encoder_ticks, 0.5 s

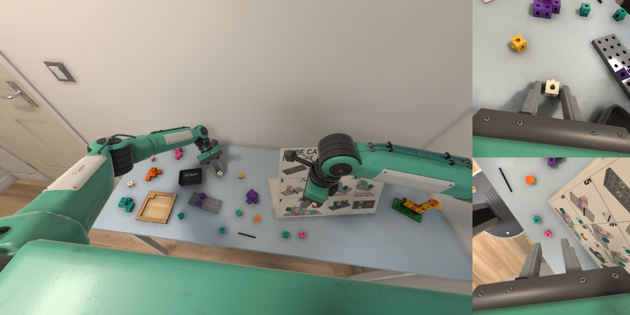R joints 74 50 -82 136 80 -94 14, 391 -178 1004, 0 0 -100, 94 -34 0, 32. L joints 66 26 -95 53 125 -82 63, 600 144 797, -51 -51 -70, -72 70 2, 32. Torso joints 701. Base. Head 6 50. Camera 133 8 1487, 64 7 -77, 11 -99 0
2894,2619,1114,3596,2954,979,2213,32,2795,2338,966,2656,3473,1119,2770,32,701,0,0,2048,2120,2617

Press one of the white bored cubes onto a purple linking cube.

2894,2619,1114,3596,2954,979,2213,32,2795,2338,966,2655,3472,1119,2770,0,701,0,0,2048,2120,2617
